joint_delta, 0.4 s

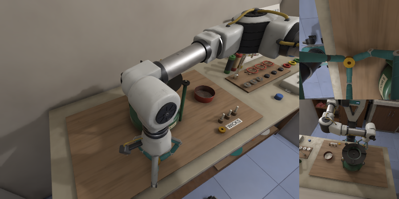R joints 90 0 -96 96 -95 84 -50, 359 174 832, 0 0 -100, 83 -56 0, 21, tips 0 -17 166, 15 8 167, -13 8 166. Torso joints 304. Camera 182 271 1322, 65 -32 -69, -48 -88 -5

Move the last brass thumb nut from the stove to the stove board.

R472497473493470474476485t500507497i489494493m510496495
